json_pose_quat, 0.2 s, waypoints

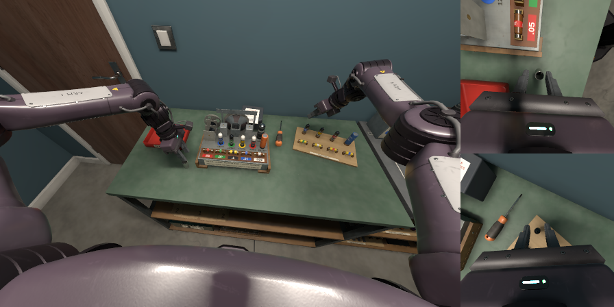R 760 -324 131, 41 24 -88, 50 -86 0, 30. L 493 241 88, 0 -22 -97, -100 -1 0, 34. Base. Camera 131 9 606, 60 6 -80, 11 -99 0
{"right": {"position": [0.760, -0.324, 0.131], "rotation": [0.063, -0.936, -0.254, -0.235], "gripper": 0.030}, "left": {"position": [0.493, 0.241, 0.088], "rotation": [0.079, 0.707, -0.699, 0.079], "gripper": 0.034}, "base": [0.000, 0.000, 0.000]}

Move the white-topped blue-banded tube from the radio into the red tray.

{"right": {"rotation": [0.064, -0.936, -0.257, -0.233]}, "left": {"position": [0.518, 0.208, 0.113], "rotation": [0.075, 0.706, -0.700, 0.076], "gripper": 0.032}}
